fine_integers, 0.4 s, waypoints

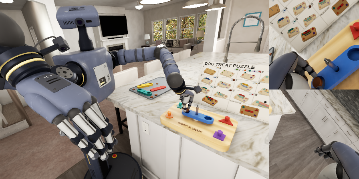R 366 -439 1233, 0 0 -100, 100 0 0, 96, tips 15 -12 123, 21 106 124, 4 106 125, -13 107 122, -28 104 102. L 569 79 999, 0 0 -100, -50 -86 0, 10, tips 15 -29 125, 15 -64 126, 6 -44 69, -10 -41 62, -21 -40 56. Base. Camera 540 -584 1409, -35 85 -40, 94 34 -9
36606,-43942,123262,-22204,-22215,-5,9600,1494,-1203,12306,2111,10564,12424,395,10633,12532,-1255,10668,12163,-2815,10435,10223,56891,7909,99921,30302,-8167,-21,1012,1475,-2880,12453,1506,-6432,12562,633,-4354,6934,-987,-4115,6167,-2137,-3966,5585,0,0,0

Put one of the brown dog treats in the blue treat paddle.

36604,-43972,123256,-22205,-22216,-6,9600,1492,-1200,12307,2112,10562,12425,393,10631,12533,-1256,10666,12164,-2816,10434,10224,56965,7935,99699,30307,-8168,6,1621,1459,-2436,12470,1523,-6966,12580,624,-4346,6915,-996,-4136,6156,-2106,-3964,5578,-10,3,4
